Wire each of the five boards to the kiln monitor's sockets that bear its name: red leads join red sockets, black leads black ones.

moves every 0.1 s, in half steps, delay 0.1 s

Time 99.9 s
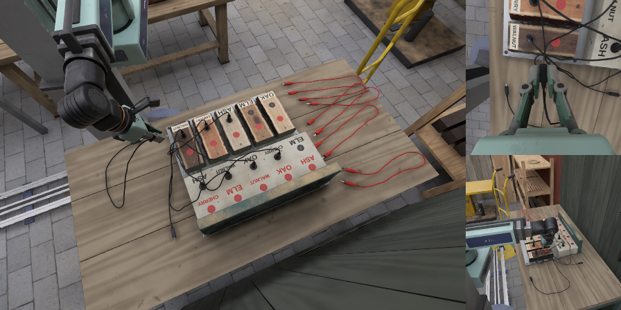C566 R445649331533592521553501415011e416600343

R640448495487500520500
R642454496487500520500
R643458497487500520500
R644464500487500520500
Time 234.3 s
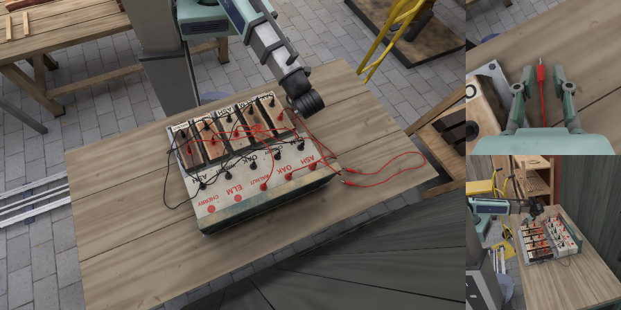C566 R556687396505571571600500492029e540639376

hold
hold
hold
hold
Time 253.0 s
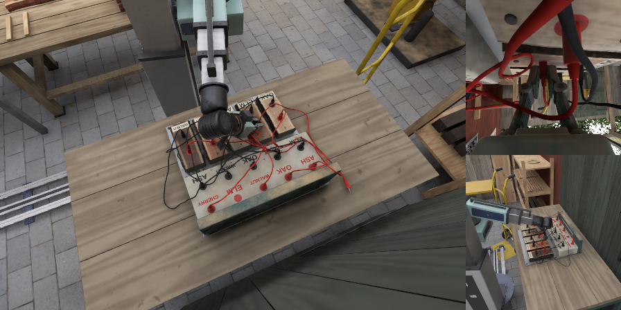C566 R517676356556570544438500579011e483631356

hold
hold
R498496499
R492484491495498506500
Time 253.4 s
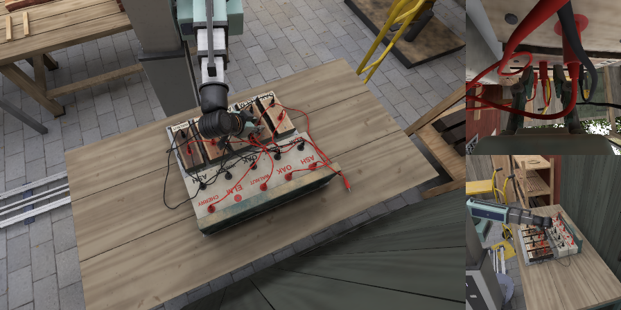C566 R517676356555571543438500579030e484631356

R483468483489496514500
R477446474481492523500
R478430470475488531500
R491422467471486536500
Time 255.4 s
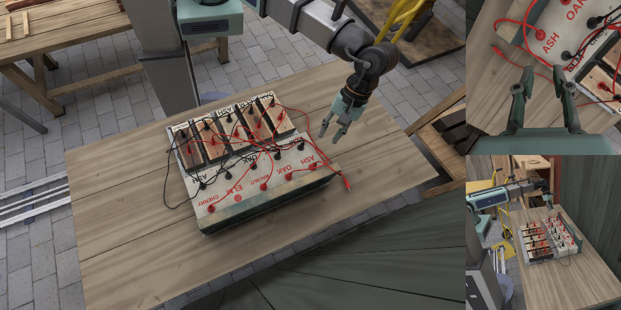C566 R569653332483593468411499546030e563601370

R610580481456474516500
R597584485456474516500
R583586490456474513500
R565584496457474512500
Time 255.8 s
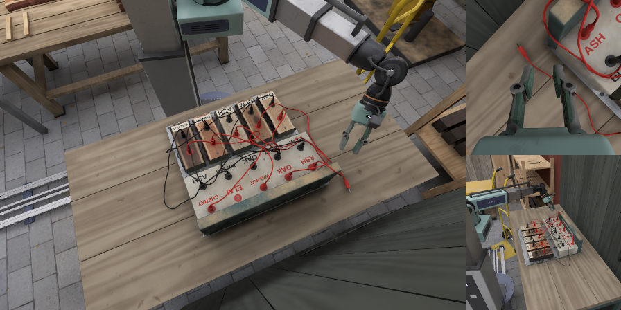C566 R588665329480580444406500533030e581617377

R548578500458474510500
R532560502462476508500
R517540504471480505500
R509522502482486503500
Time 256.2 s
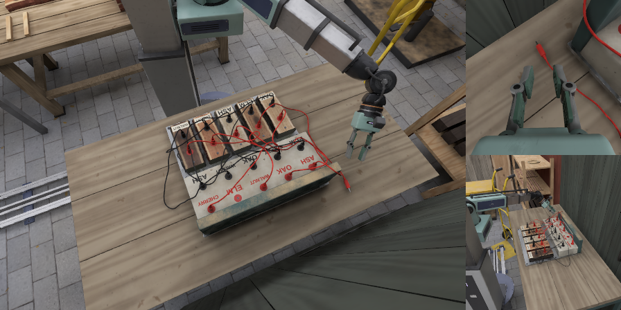C566 R597678328484564425402500520030e586636386

hold
hold
hold
hold
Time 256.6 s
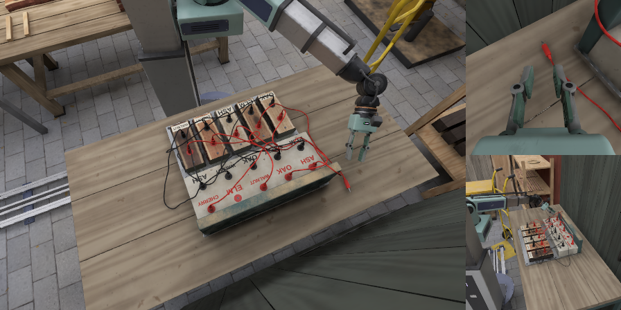C566 R598680328488557419401500514030e585641389

R490506474500486500500
R482512449500472500500
R474522430500460500500
R476528427500454500500
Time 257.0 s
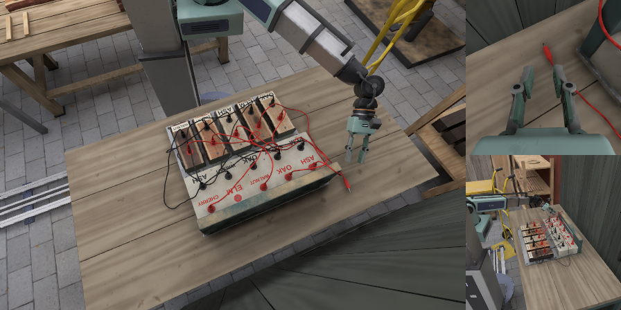C566 R597681325493557418400500508030e582642387

R480538432500456500500
R482546442500460500500
R488542457498472499500
R493534474
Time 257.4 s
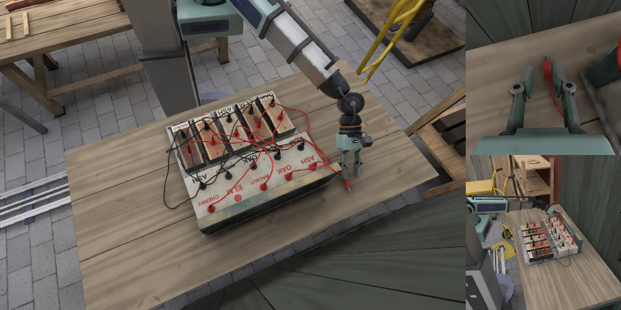C566 R594687314512558419401499484030e570647377

R497522487
hold
R500504500
hold
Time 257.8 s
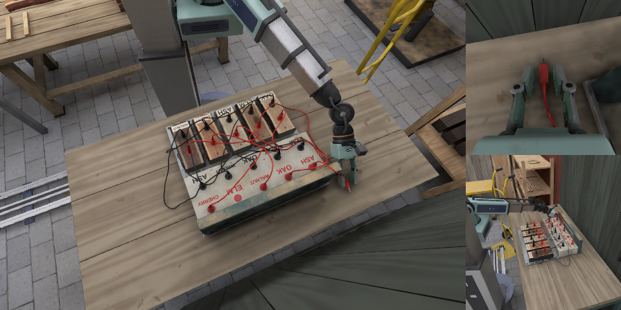C566 R593691311518557420403500478030e566651374

hold
hold
R500500500502500501470
hold
hold
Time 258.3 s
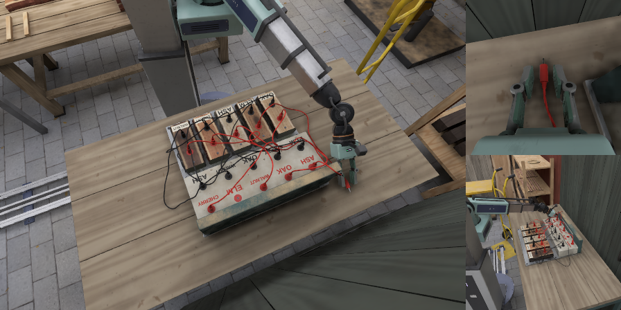C566 R593691311518557420403500478029e566651374

hold
hold
hold
R500496500501502498500
R501476498504508501500
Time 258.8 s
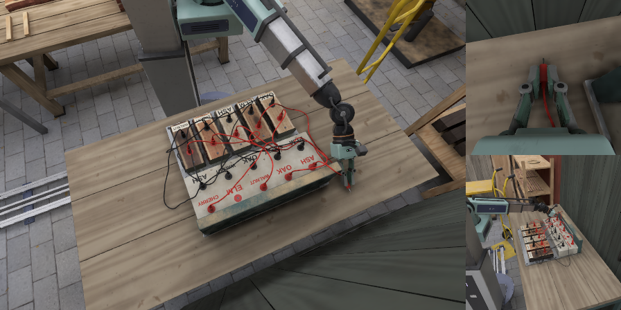C566 R593691311518557420403500478011e567651374

R501450498509516502500
R498416499516526503500
R493392497522534502500
R481376495524540502500
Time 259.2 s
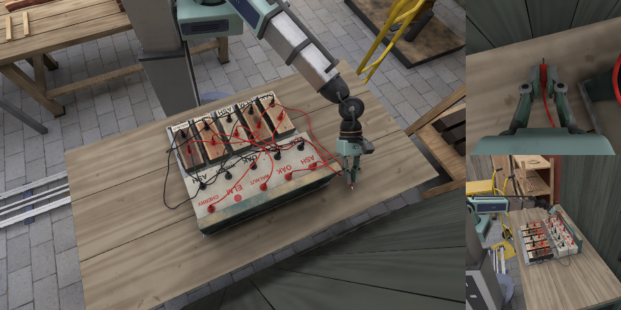C566 R593683310510562422401500487011e570644373

R471372492526542500500
R460372489525544497500
R450374486525544497500
R440380482527544496500
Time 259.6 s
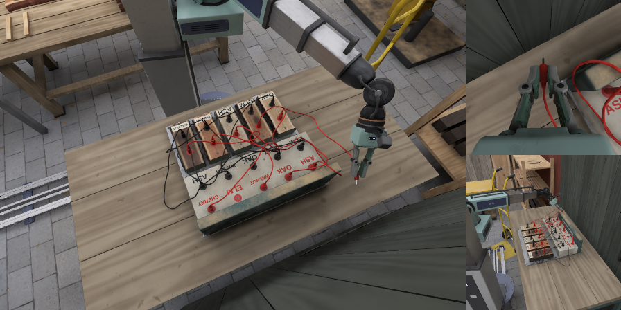C566 R588662309493573432401500510011e575621367

R433384482525544494500
R424390480526544493500
R418394478525544492500
R414400477524542489500
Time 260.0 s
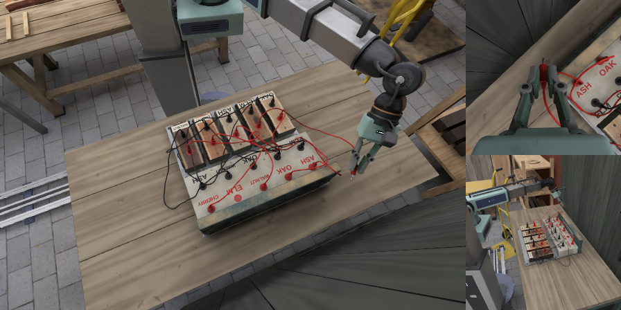C566 R577644306481582446406500534011e573601357

R409406476524542489500
R404412476523542488500
R402418478523544485500
R399426478521542484500
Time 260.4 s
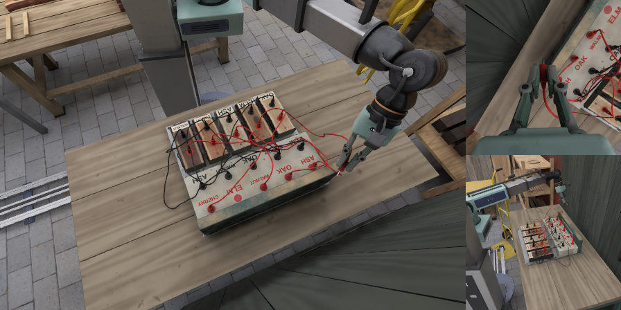C566 R564630302476589461415500553011e564583345

R399432478522542482500
R399440478521542481500
R401448479521542481500
R403456481518542478500
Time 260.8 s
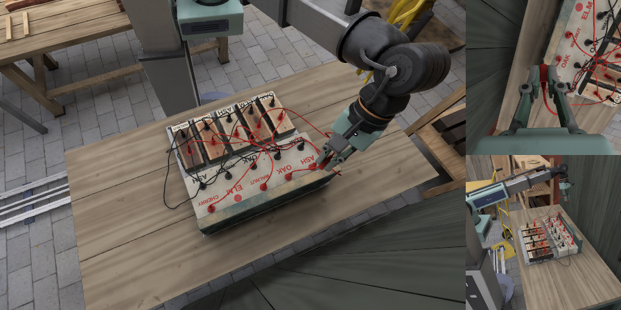C566 R546618298479596480432501573011e550570333

R404464482516542477500
R406472483514542476500
R409480486514542476500
R413492487513542474500
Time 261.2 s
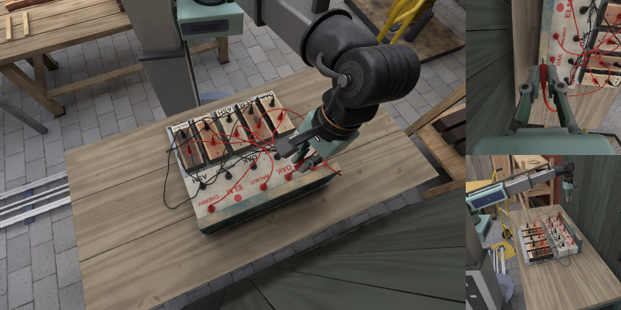C566 R531612295488599493451501587011e532563323

R418500488511542473500
R424510490510542475500
R427520492509542473500
R433532495507542472500
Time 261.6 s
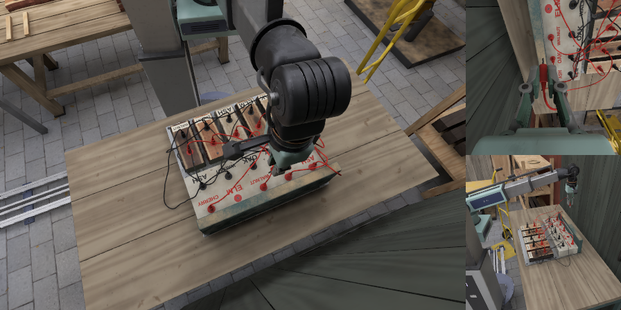C566 R518612293502600500473500596011e514561317

R437542495503540471500
R444552496503540471500
R450560498500540472500
R457570499498542470500
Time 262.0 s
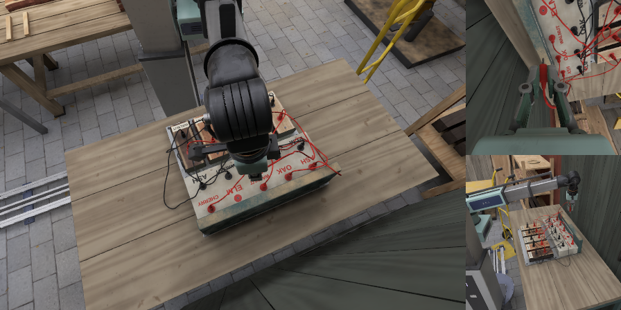C566 R508619292518598501495500600011e497567316

R460582501498542470500
R468592502495542471500
R472600503494542472500
R476608504493542471500
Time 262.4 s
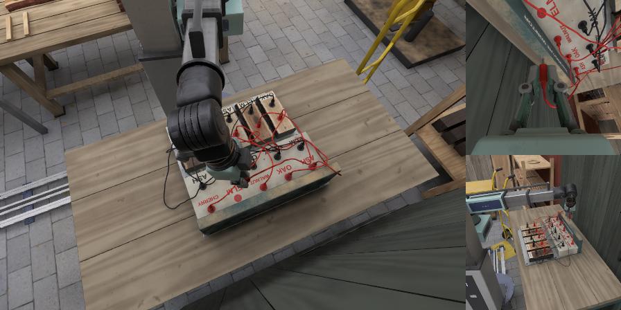C566 R502630292532595495516500599011e483580319

R481616505491542472500
R484624507489542473500
R488626508487540474500
R491610508488534480500
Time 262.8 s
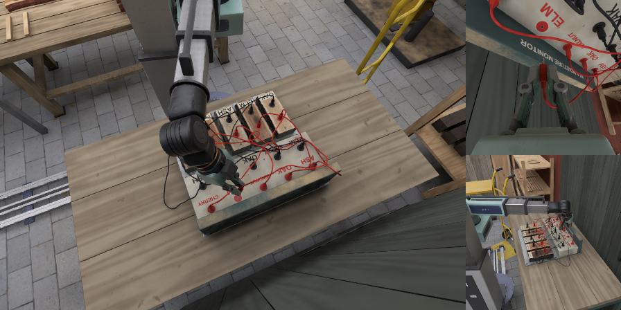C566 R499652293545587480541500591011e475600327

R495584506491526485500
R497550503
R499524502
R497508500498502499500
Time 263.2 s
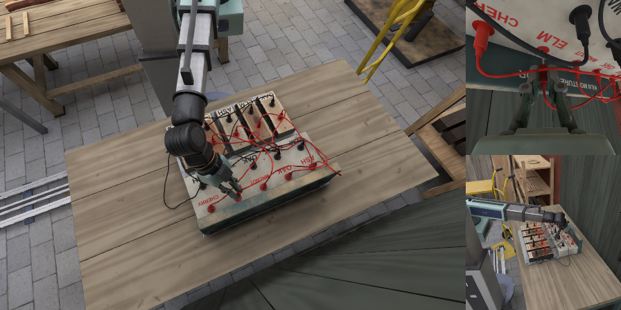C566 R498665294548582470553500585011e471615335

hold
hold
R500500500
R500504500
R502510501
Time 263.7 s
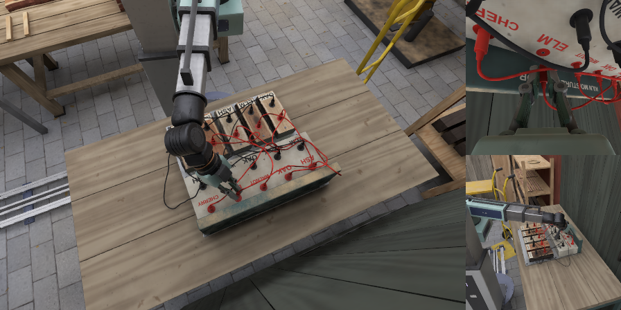C566 R498665294549582470553500585011e471616336

R502520501
R502526501
R500526500
R500518500
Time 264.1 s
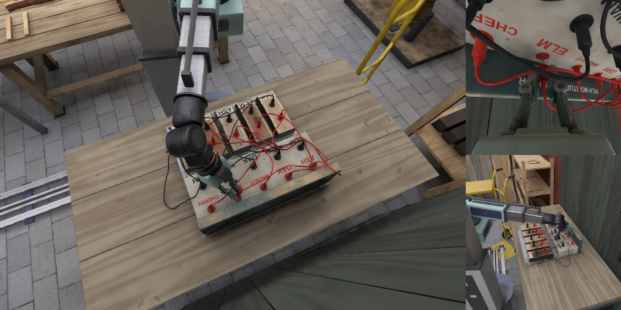C566 R498668294549582470553500585011e471618336

hold
hold
hold
hold
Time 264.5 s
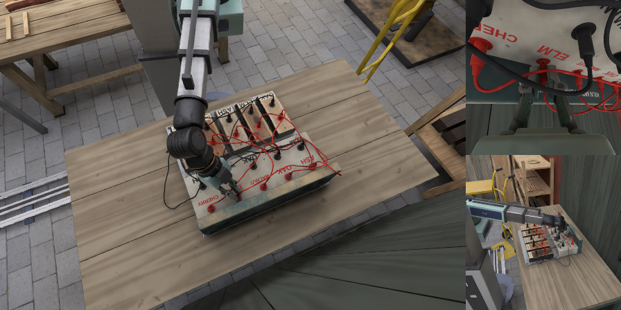C566 R498669294549582469553500585011e471620336

R500514500
R500524500
R500526500
hold
R502510501
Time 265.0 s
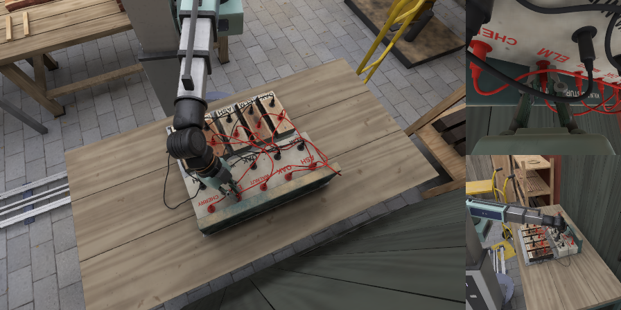C566 R498670294549581469553500585011e471622336

R502498501
hold
hold
hold
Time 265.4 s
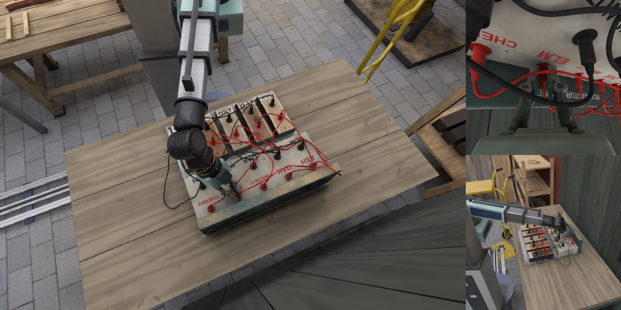C566 R498671294549582469553500585011e471622336

R500498500500500500518
hold
hold
hold
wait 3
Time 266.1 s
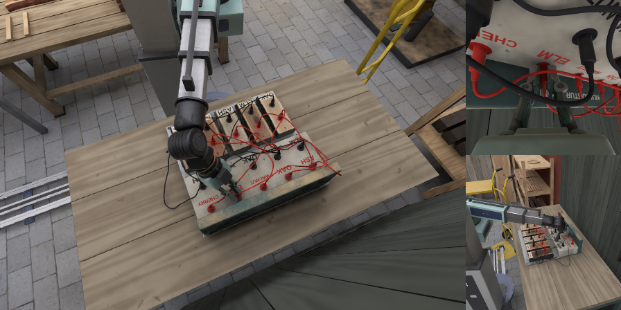C566 R498671294549582469553500585015e471621336

R500500500
R499496502502500501500
R488478506503494505500
R476456511507486511500
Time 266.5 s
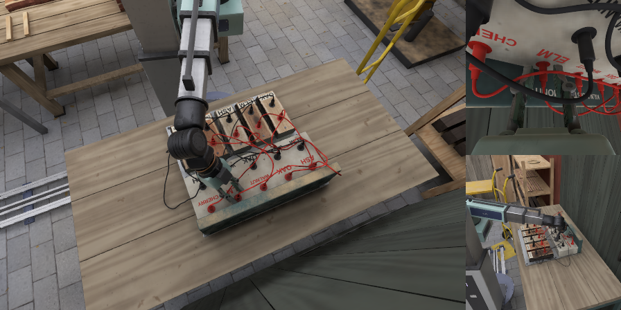C566 R498671294549582469553500585029e471621336

R459424513510476516500
R447402514512468523500
R441388509513464528500
R444382506512462530500
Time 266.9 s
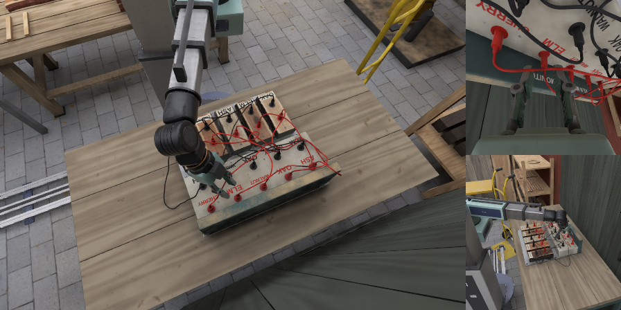C566 R491659296544588480542500591029e468611333

R448384504512460530500
R452386505511460532500
R458392510508460532500
R463398517506460533500
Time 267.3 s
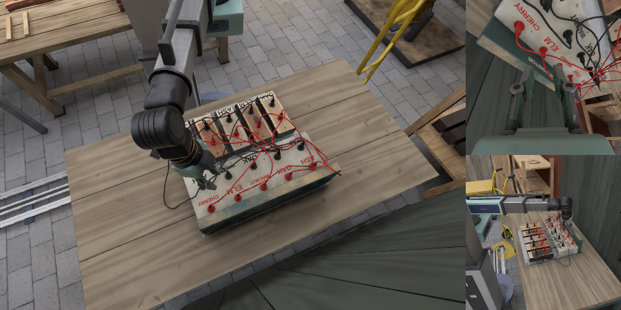C566 R483640296531595493521500598029e467591326

R472406529505460532500
R477412541502462532500
R485420557501462531500
R492428573499462533500
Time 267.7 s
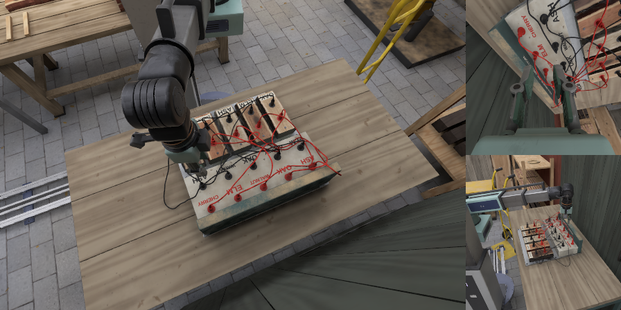C566 R479626300516599499501500600029e471575325

R501436591498460532500
R507442606496460533500
R512450620495460532500
R516456631492462532500
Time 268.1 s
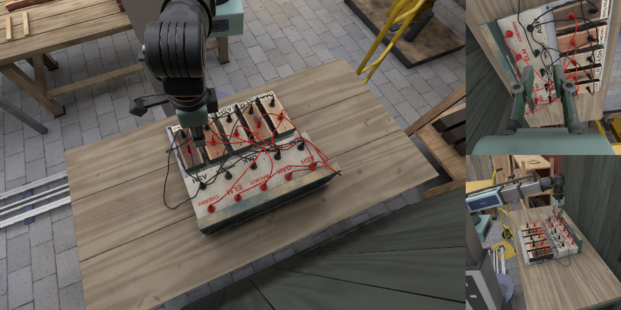C566 R478614316496600499477500597029e478565338

R519462633489462530500
R522464633489462530500
R518464617487460528500
R516464595486462527500
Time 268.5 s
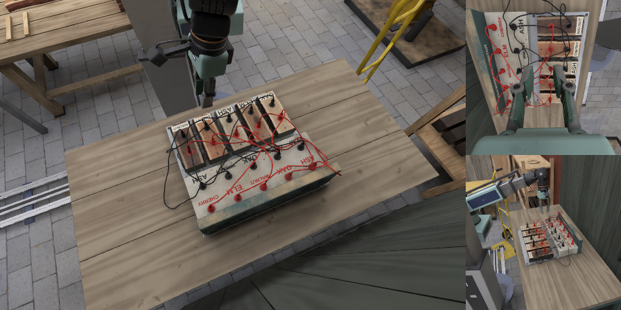C566 R481608337480598490456500590029e488562362

R510470562487466523500
R505476532491474518500
R501486511494484511500
hold
